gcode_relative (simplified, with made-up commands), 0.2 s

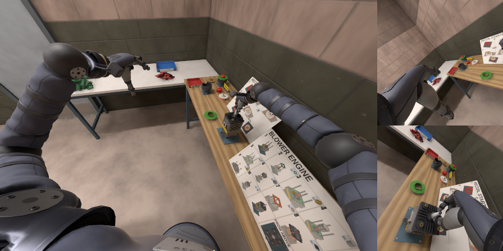R 757 -95 1080, 3 0 -100, 97 25 2, 4, tips 16 34 125, 16 61 126, 6 45 69, -10 42 62, -22 41 55. L 519 329 1325, 47 -4 -88, -88 8 -47, 96, tips 15 13 123, 24 -106 124, 6 -106 126, -10 -40 66, -22 -39 60. Base. Camera 128 22 1554, 66 19 -72, 27 -96 0

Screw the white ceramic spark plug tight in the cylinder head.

T1 G91 G1 X0.0 Y0.0 Z0.0 A0.0 B0.0 C0.0 S0.8
T1 M100 (thumb) -8.1 4.7 -0.1
T1 M100 (index) 7.7 -4.0 0.0
